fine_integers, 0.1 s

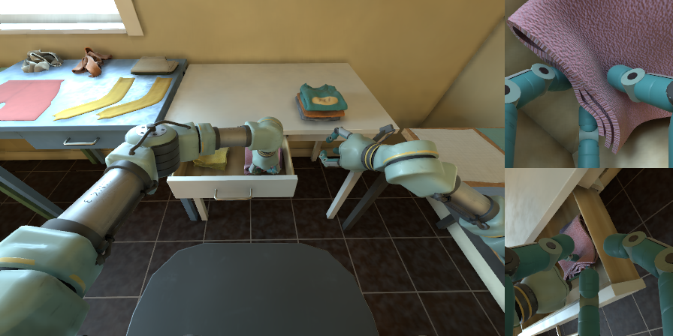R 534 -229 889, 78 24 -57, -55 -17 -82, 28, tips 0 -22 147, 19 11 147, -19 11 147. L 606 -44 721, 33 0 -95, 95 1 33, 30, tips 0 25 145, 19 -11 145, -19 -11 145. Base. Head 0 49. Camera 104 -2 1295, 66 0 -75, 0 -100 0
53353,-22878,88897,-18275,13565,-7028,2815,0,-2214,14651,1908,1129,14659,-1889,1113,14680,60572,-4386,72069,20350,20449,3405,2955,0,2533,14496,1855,-1081,14478,-1864,-1078,14479,0,0,0,14,8502

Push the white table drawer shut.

53353,-22869,88899,-18292,13576,-7023,2793,0,-2196,14646,1983,1160,14679,-1879,1119,14673,60385,-4374,72410,20349,20449,3401,3199,0,2527,14497,1966,-1100,14502,-1971,-1124,14587,-8,-3,-1,-14,8498
